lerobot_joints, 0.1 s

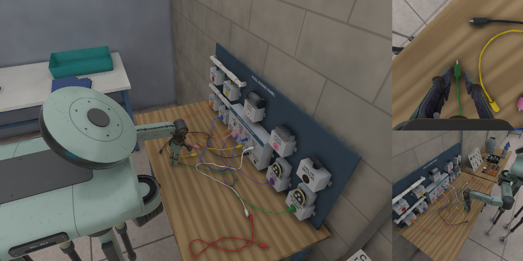R joints -110 99 93 111 -91 -92 -139, 461 410 36, -13 12 -98, 66 75 0, 30. Torso joints 619. Base. Camera 217 -579 1072, 27 72 -63, 94 -35 0
{"j1.pos": -110.3, "j2.pos": 99.0, "j3.pos": 93.1, "j4.pos": 110.9, "j5.pos": -90.7, "j6.pos": -91.6, "j7.pos": -138.7, "grip.pos": 25, "t1.pos": 619.3, "forward.pos": 0.0, "left.pos": 0.0, "turn_left.pos": 0.0}

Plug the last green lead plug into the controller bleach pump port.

{"j1.pos": -110.2, "j2.pos": 98.3, "j3.pos": 94.6, "j4.pos": 111.0, "j5.pos": -89.5, "j6.pos": -90.4, "j7.pos": -139.0, "grip.pos": 25, "t1.pos": 619.3, "forward.pos": 0.2, "left.pos": 0.0, "turn_left.pos": 0.0}
